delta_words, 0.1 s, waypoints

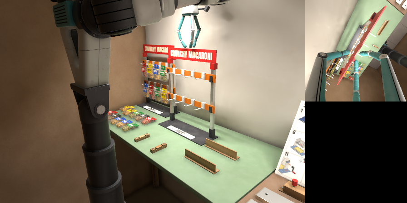R 181 103 1161, -4 100 -3, -81 -5 -59, 34, tips 0 -31 199, 17 10 200, -17 10 200. Base. Camera 572, -2 32 95, 100 6 0

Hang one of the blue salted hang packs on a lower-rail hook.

R left 5 up 30 near 5 tipaway 0 close 1t500500500i500500500m500500500 B500500500
